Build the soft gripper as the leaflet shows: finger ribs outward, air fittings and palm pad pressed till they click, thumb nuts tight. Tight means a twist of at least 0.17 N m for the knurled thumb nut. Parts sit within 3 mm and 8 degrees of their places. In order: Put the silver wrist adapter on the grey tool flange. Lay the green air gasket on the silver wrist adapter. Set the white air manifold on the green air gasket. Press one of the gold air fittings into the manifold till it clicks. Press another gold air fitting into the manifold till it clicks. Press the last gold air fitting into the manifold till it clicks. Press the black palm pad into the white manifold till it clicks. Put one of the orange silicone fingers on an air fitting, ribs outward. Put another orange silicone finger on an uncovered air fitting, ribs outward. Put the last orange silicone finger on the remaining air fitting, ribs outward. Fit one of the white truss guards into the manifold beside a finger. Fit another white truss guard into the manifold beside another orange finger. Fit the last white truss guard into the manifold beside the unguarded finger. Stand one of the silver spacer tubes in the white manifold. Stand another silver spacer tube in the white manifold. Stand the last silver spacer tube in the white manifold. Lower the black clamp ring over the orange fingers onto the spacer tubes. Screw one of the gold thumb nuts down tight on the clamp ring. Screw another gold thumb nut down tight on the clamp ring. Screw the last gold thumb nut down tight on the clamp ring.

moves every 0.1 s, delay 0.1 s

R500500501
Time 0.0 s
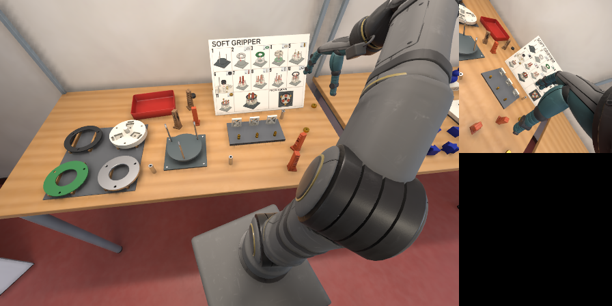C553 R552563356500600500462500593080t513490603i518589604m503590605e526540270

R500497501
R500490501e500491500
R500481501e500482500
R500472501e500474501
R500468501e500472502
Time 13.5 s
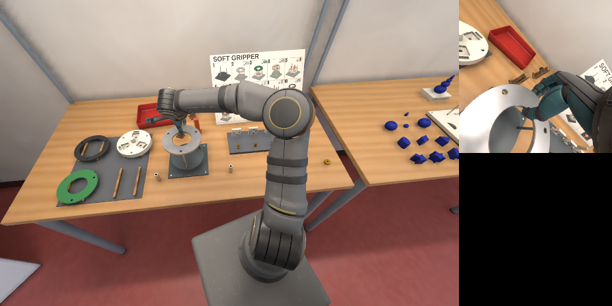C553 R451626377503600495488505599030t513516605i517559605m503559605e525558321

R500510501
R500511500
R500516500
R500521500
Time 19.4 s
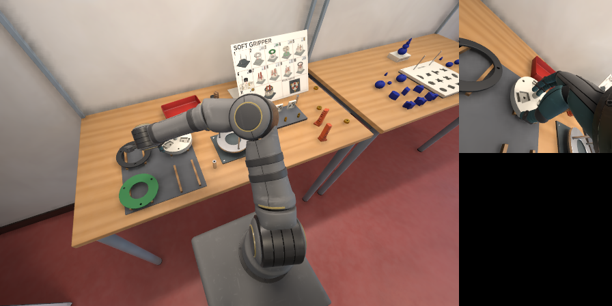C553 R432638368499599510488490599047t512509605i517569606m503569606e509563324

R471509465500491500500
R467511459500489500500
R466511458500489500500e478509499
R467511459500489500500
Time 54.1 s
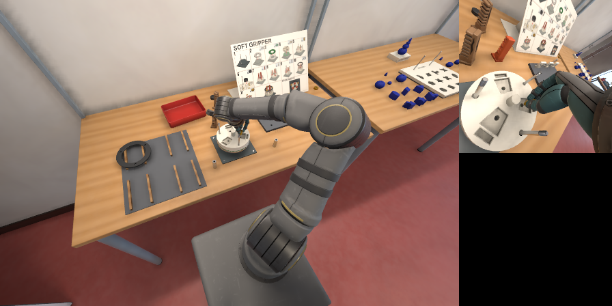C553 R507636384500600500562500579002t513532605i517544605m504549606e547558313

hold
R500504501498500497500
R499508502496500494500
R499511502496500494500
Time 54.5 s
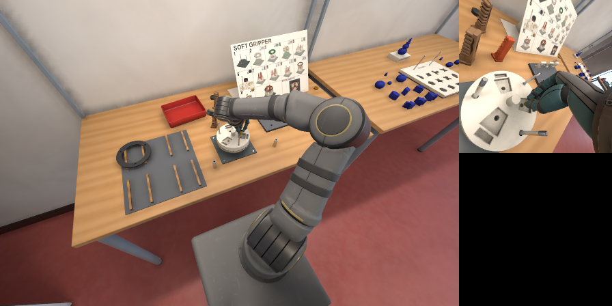C553 R507636384500600500562500579002t513532605i518544605m504550606e547559313

R499511502497499495500
R500510501
R500509500
R500506500
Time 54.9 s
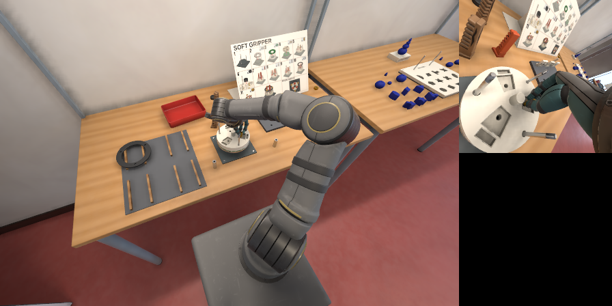C553 R507640384506600496561499579002t513532605i518544605m504550606e545560317

R500504500
hold
Rt500509497i500498499m500492496
Rt501510496m500491496
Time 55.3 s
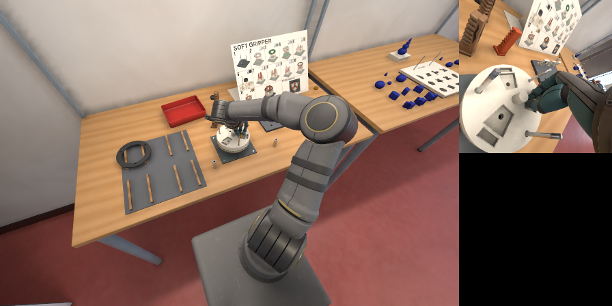C553 R507641384506600496561499579002t513532605i518544605m504549606e544561318

Rt501512495i500497498m500491495
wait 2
Rt500508497i499500500m501493497
Rt500509497
Rt500508497
Rt500510497i500498500
Rt500505498i500499500m501496498
Rt501500500i500500499m500499500
Rt500499500i500501500m500501500
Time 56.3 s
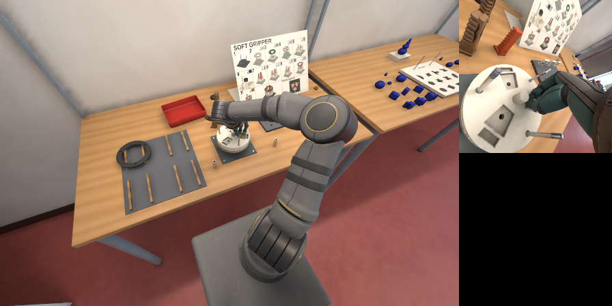C553 R507642384506600496561499579002t513532604i518544605m503549605e544561318

Rt500498500i500502500m500502500
Rt500498500i500503500m500502500
Rt500497500i500504500m500503500
Rt500495500i500505500m500503500
Ri500504500m500502500
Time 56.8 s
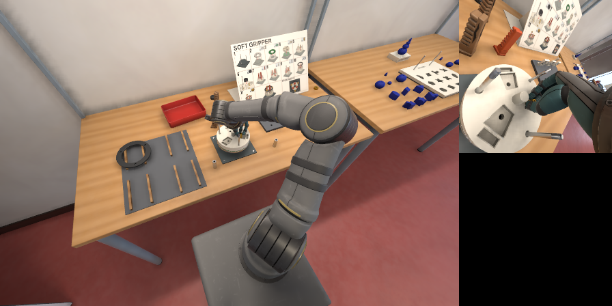C553 R507642384507600496561499579007t513530604i518547604m503552606e544561318

Rt500495500i500502500
hold
R500497500501500501500
R500494500502500503500t501498501
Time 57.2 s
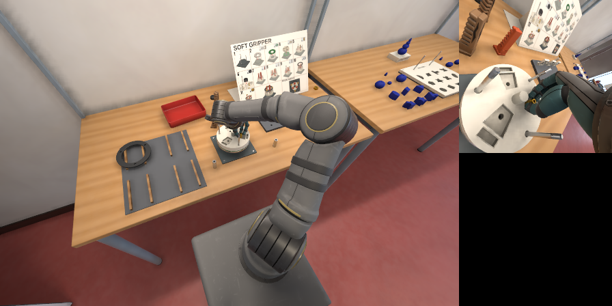C553 R507642384506600496561499579013t513526604i518550604m503554606e544561318

R501491499503500504500t501500501
R501489499503500505500i500502501
R501490499503500505500t500501500
R501493499t499501500i500502501
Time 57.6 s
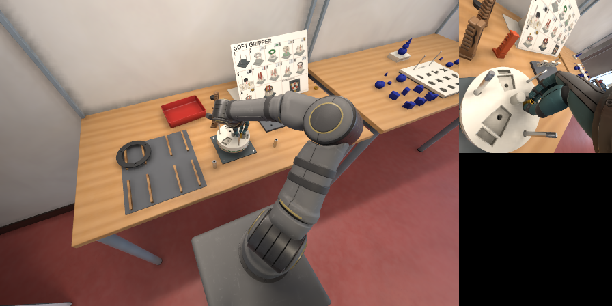C553 R507639384503600498561500579014t513525605i518550605m503554606e546559315

hold
Ri500501500
hold
hold
Rt500506500i500495500m501494500
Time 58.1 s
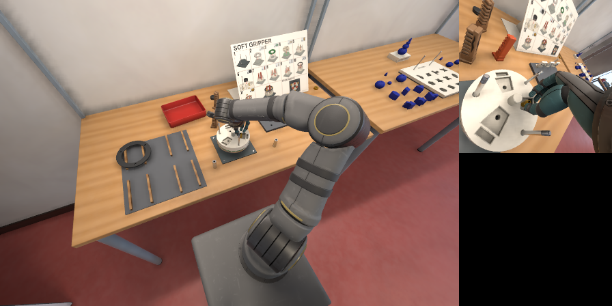C553 R507638383500600500561500579015t513526605i518553605m503554606e547558313

hold
Ri500495500m500494500
Rt500505500i500494500m500494500
Rt500505500i500494500m500494500
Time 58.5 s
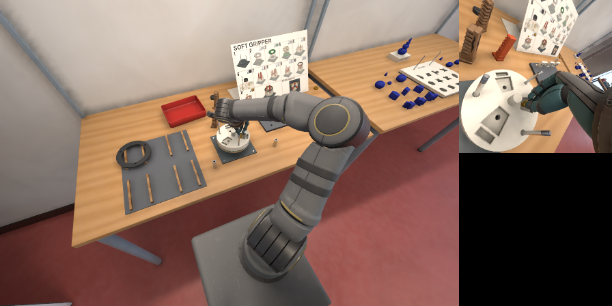C553 R507638383500600500561500579004t513531605i518548606m504548606e547558313

Rt500505500
R500501501t500506498i499495498m500497498
R500504501t502519492i498487494m500493496
R500506501t502521491i498485494m500492496e502505504
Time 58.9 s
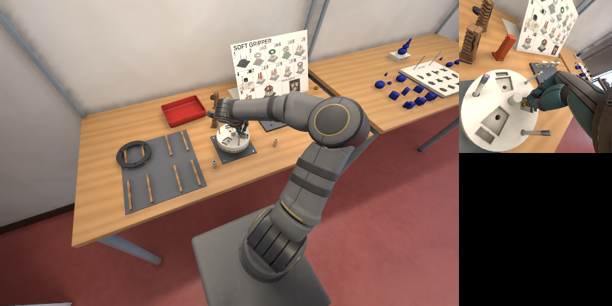C553 R507638384500600500561500579000t512536604i517543605m503542605e547558314

R500508500t502514494i500489496m500495498
R500508500t502504498i502496499m500499500
Rt502502499i500498499m501501500
Rt502505498i499496498m501500500
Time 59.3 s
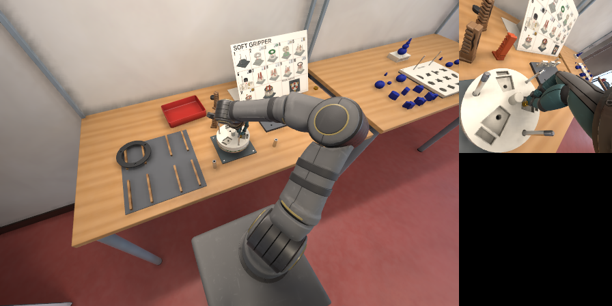C553 R507639384500600500561500579000t511537604i518542605m503540604e547559315

Rt502509497i499493497m501499499
Rt502510497m500498500
Rt502511497i499492497
Rt502512496i499491496m500497499
Rt502509497i499493497m501499499
R500504501t502507498i499494498m500499500
R503492501t502501499i500498499m500503500
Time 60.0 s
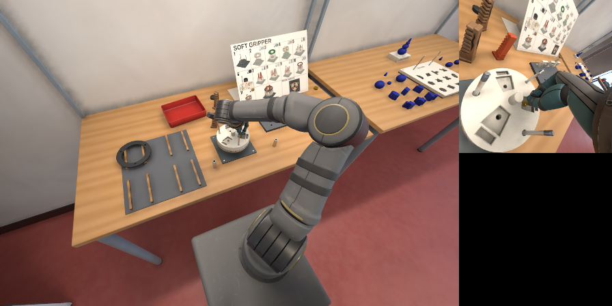C553 R507639384500600500561500579000t512538604i518542606m503540604e547559315

R510480502500498500500t501491501i500509501m500510501
R529479503500494500500t501485501i500512500m500515502e517490474
R547486503500489500500i500514501m500512501e528494467
R562499505500486500500t500491500i500512500m500508500e535501467
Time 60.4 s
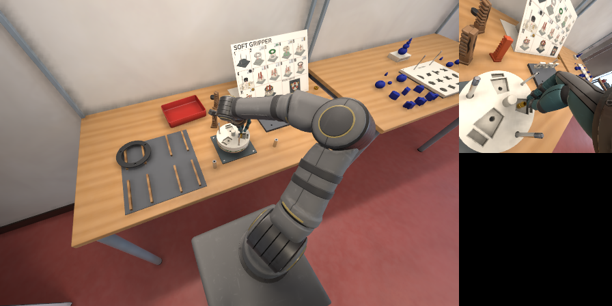C553 R510635384500600500560500580004t512531605i518547607m503549605e549557310

R567507509500485500500i500505499e536507470
R564511517500485500500e533514480
R558512524500485500500t500499500e530520490
R551512531501486500500e525524500
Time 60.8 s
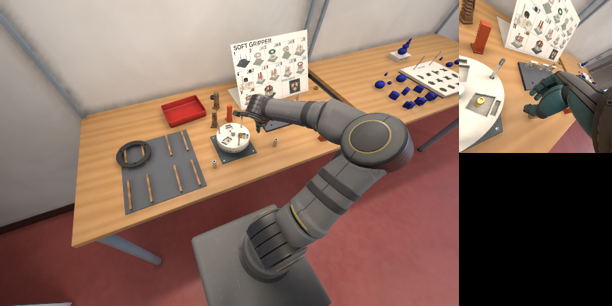C553 R530635386500600500546500589021t513523605i518557606m503556605e560559301

R546512535501487500500e522527507
R541511537501488499500e518529512
R537510538500489499500
R532510537500489499500
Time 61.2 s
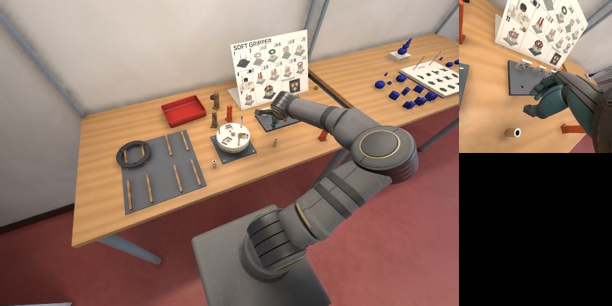C553 R546639397499600500532500595021t513522605i518556606m503556605e567567302

R529509537500490500500
R527508537501491500500
R525508536501492500500
R523507534501492500500
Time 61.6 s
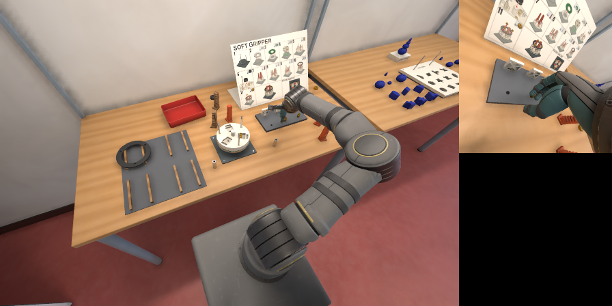C553 R557642410500600499520501598021t513522605i518556606m503556605e570579310

R519507530501493500500
R513504521
hold
hold
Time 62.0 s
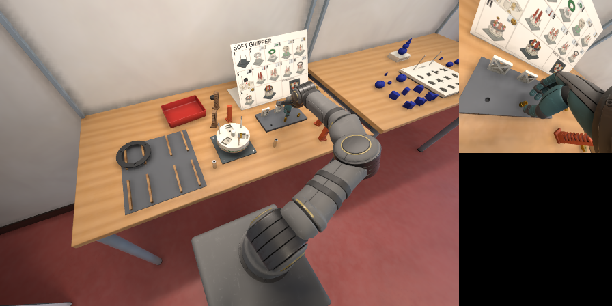C553 R562644418499600500513500599021t513522605i518556606m503556605e569585315

hold
R500500500
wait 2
R500511500500499500500e502507501
R500521500e503512502
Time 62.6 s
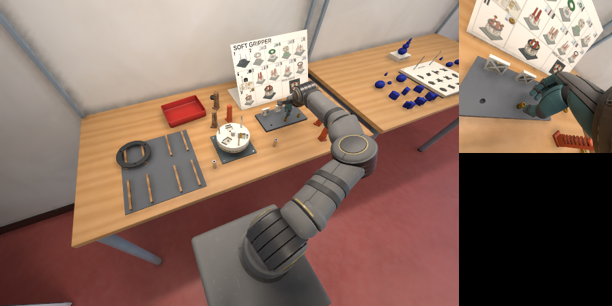C553 R563645419500600500513500599021t513522605i518556606m503556605e569586316

R500526500e503514502
R500522500
R500514500
R500507500500500499500
